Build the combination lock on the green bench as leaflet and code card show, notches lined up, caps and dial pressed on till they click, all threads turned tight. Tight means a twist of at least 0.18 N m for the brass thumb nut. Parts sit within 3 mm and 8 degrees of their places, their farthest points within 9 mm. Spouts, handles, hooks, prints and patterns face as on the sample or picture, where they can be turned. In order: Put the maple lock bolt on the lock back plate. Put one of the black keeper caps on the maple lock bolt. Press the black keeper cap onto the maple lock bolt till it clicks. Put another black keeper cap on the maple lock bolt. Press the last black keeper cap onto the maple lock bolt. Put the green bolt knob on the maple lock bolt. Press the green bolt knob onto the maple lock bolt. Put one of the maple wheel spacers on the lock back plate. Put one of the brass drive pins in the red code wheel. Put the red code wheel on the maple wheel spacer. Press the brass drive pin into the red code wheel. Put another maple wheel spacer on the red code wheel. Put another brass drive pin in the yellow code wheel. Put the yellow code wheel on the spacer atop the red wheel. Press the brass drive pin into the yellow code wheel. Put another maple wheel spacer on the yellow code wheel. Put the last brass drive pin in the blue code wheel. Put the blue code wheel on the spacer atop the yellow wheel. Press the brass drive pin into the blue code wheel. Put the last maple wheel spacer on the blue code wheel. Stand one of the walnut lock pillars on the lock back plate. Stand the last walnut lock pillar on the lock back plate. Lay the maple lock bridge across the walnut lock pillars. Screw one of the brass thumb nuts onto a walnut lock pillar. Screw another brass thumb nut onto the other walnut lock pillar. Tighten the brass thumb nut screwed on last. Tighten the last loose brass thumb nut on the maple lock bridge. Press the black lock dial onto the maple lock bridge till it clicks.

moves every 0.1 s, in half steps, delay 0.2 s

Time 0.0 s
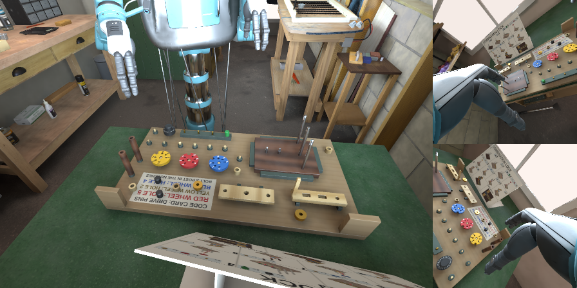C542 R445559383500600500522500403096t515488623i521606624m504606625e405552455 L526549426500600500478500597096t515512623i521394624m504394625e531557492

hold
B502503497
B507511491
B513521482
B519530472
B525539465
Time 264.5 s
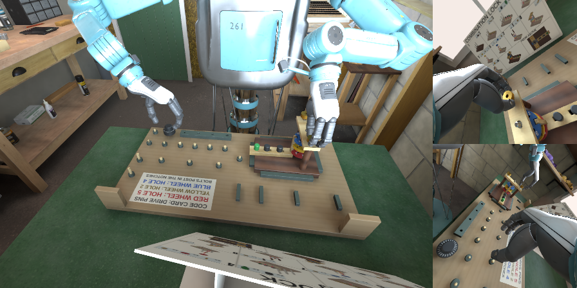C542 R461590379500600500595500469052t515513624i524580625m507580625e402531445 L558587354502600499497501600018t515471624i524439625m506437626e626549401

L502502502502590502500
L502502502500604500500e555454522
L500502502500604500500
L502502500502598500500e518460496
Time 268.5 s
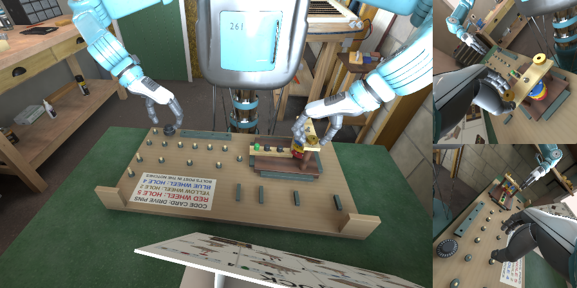C542 R461590379500600500595500469052t515513624i524580625m507580625e402531445 L558587353501600500597499475030t515475624i524431626m507430625e629523393

L500500502498430502500
L500500502500434502500
L498500502502438502500e502476502
L498500500500440500500
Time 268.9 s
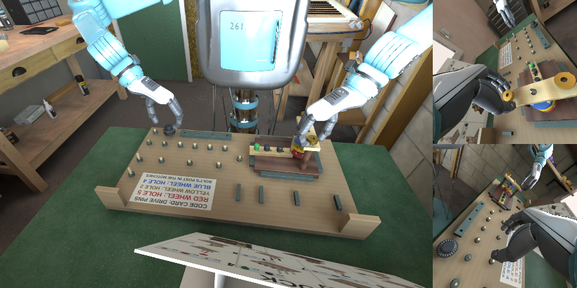C542 R461590379500600500595500469052t515513624i524580625m507580625e402531445 L558587354501600499594500534030t515475624i524431626m507430625e637515399

L498500500500434500500
L500500498500422500500
L500500498498412500500
L497498496498404500500
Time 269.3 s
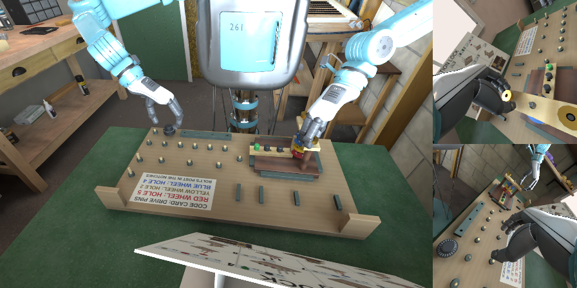C542 R461590379500600500595500469052t515513624i524580625m507580625e402531445 L558587354501600500574500567030t515475624i524431626m507430625e637514399

L500498498498398502500e439520461
L500500498500396502500
L500500498500396500500
L498502500500396498500e411524461
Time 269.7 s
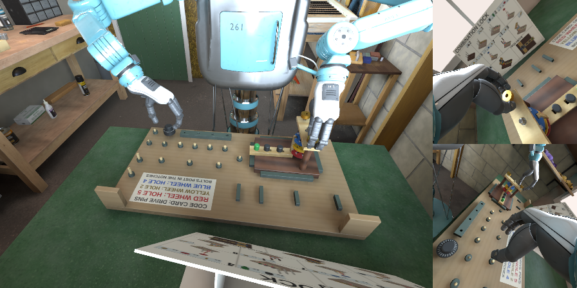C542 R461590379500600500595500469052t515513624i524580625m507580625e402531445 L558587354500600500518500598030t515475624i524431626m507430625e630520394

L498502502500400498500
L498500502502414500500e426506476
L498500502502434500500e445486482
L500500498500464498500
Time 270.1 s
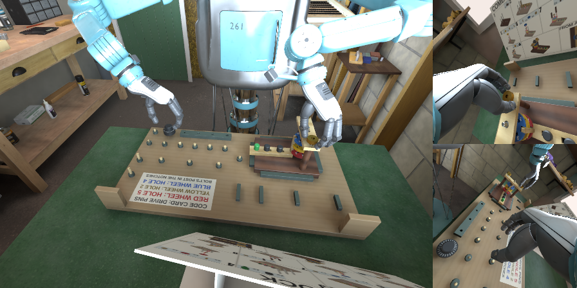C542 R461590379500600500595500469052t515513624i524580625m507580625e402530445 L558587354499600499446501584030t515475624i524431626m507430625e613525386

hold
hold
hold
Lt500496500i500505500m500503500e500488498
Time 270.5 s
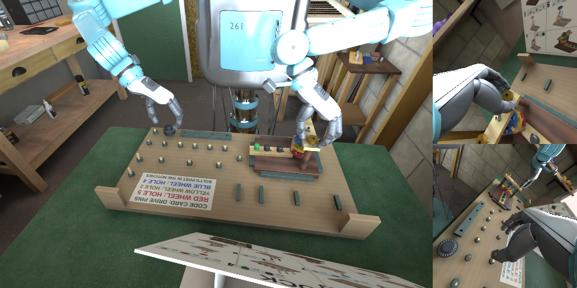C542 R461590379500600500595500469052t515513624i524580625m507580625e402530445 L557587354500600499417501556030t515475624i524431626m507430625e605523384

L500500500500502502500t500495500i500506500m500504500
Lt500495500i500506499m500504500e500484498
L500500500500504500500t500495500i500504499m500504500
Lt500500499i500501500m499500500
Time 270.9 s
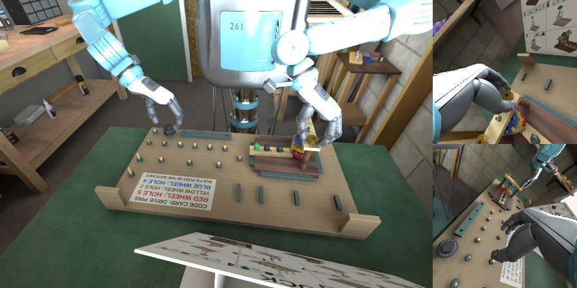C542 R461590379500600500595500469052t515513624i524580625m507580625e402531445 L557587354500600499418500557025t515473624i524434626m507433625e605522384

L500500500500512500500t501490497i499505499m499504499
L500500500500546500500t502480493i498510497m499508496e534480507
L502500502500584500500t503474490i498514495m500512495
L502500502500602500500t502473490i498514495m500512495
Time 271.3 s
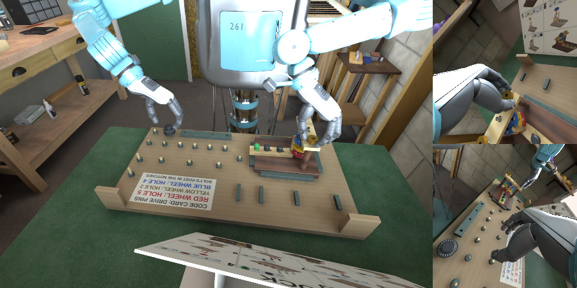C542 R461590379500600500595500469052t515513624i524580625m507580625e402531445 L557587354500600499420500561021t515471624i524436626m506434625e606520384

L502498500500606500500t502471489i498515495m500513495
L502498500500608500500
L502498500500608500500t502472489i498514495m499512495
L502500500500608500500t502475490i498512495m499511495e568476544
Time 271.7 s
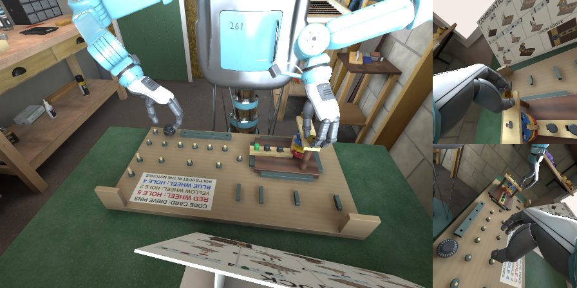C542 R461590379500600500595500469052t515513624i524580625m507580625e402531445 L557587354500600500476500597017t516469624i524438625m507436624e621516388

L502500498500604500500t501478492i498511496m499510496
L502500498500586500500t501481493i498509497m499508497
L502500498500566502500t501482494e503468505
L502500498500556502500
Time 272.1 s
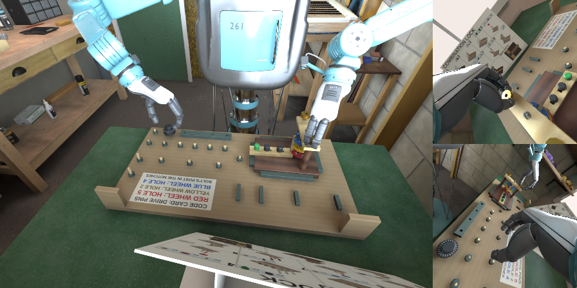C542 R461590379500600500595500469052t515513624i524580625m507580625e402531445 L558587354501600500543500590017t516469624i524438625m506436625e634511397

L501500496500552500500t500482494
L501500496500550500500e493496495
L499500496500548500500e506530501
L499500496500548500500t500480493e508554500
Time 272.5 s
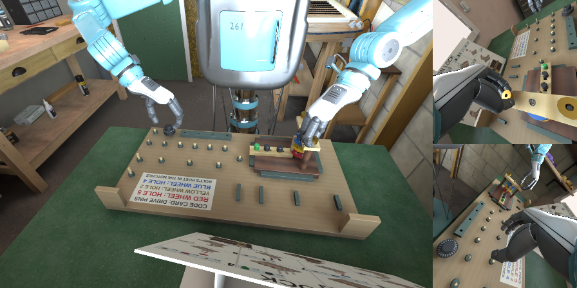C542 R461590379500600500595500469052t515513624i524580625m507580625e402531445 L558587354500600500583500555017t516469624i524438625m506436625e634504397

L499500496500548500500e504560499
L499500494500560500500e490562492
L499500496500584500500
L499500496500602500500t500479493i498510497
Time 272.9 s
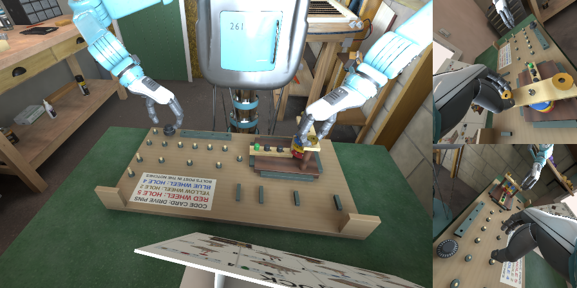C542 R461590379500600500595500469052t515513624i524580625m507580625e402531445 L558587354501600500597499523017t516469624i524438625m506436625e635513397

L497500496500608502500
L497500496502608502500e405516454
L495500497502608500500t499480493
L495500497500608498500
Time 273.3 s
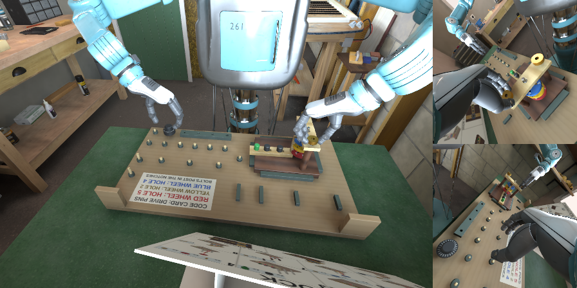C542 R461590379500600500595500469052t515513624i524580625m507580625e402531445 L558587354501600499594499466018t516469624i523437625m506436625e625522391

L494500499500608498500e393494472
L494500499500608498500
L494498499500608498500e412488487
L494498501502600498500
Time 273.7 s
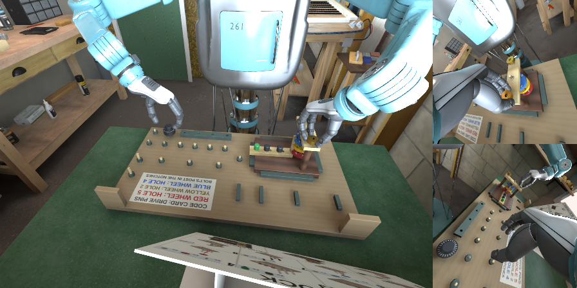C542 R461590379500600500595500469052t515513624i524580625m507580625e402531445 L558588354500600499533499406018t516469624i523437625m506436625e603523383

L494498501502586498500
L494498501500560500500
L495498503500530500500t498481493m501509496
hold
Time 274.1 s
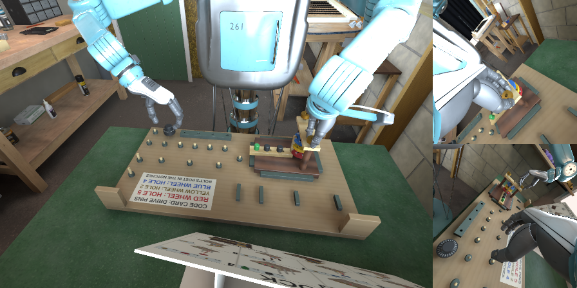C542 R461590379500600500595500469052t515513624i524580625m507580625e402531445 L558587353500600500463500407018t515469624i523437625m506436625e590521382

hold
L496500503500492500500t499486495i499508497m499507497
L496498503500478500500t500495499i500503499m499503499
L496498503500444500500t501501500i500499500m499500500e514504499
